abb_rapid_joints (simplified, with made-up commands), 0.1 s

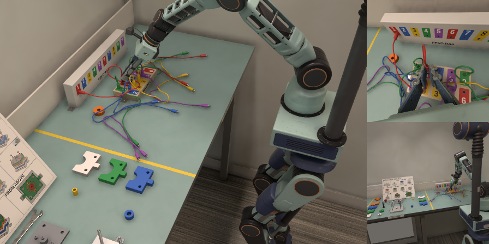R joints -18 42 -32 96 75 35 -85, 701 23 997, 53 23 -82, 41 -91 1, 10. Torso joints 405. Base. Camera 27 1138 1928, 27 -69 -68, -93 -36 0
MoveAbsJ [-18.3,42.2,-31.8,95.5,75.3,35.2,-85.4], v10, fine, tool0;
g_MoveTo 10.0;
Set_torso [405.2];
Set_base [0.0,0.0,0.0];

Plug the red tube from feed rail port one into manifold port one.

MoveAbsJ [-18.0,42.6,-31.3,95.5,75.8,34.9,-86.0], v40, fine, tool0;
g_MoveTo 0.3;
Set_base [0.1,0.0,0.0];
